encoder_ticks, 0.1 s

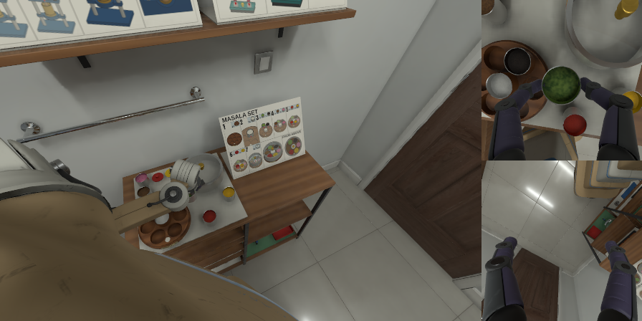R joints -13 139 18 121 -60 39 55, 302 -398 467, 0 0 -100, 0 100 0, 126, tips 0 -74 146, 0 74 147. L joints -7 28 -21 108 46 -92 140, 293 426 114, 13 33 -93, 93 -36 0, 48, tips 0 32 146, 0 -33 146. Torso joints 671. Base. Head 33 49. Camera 79 43 758, 55 36 -76, 55 -84 0
1903,3626,2249,3421,1362,2486,2672,126,0,-74,146,0,74,147,1964,2365,1806,3277,2570,999,3636,48,0,32,146,0,-33,146,671,0,0,2048,2426,2607

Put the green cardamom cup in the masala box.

1903,3626,2250,3420,1362,2486,2672,126,0,-74,146,0,74,147,1936,2386,1830,3286,2613,972,3680,33,0,18,143,0,-12,141,671,0,0,2048,2426,2606
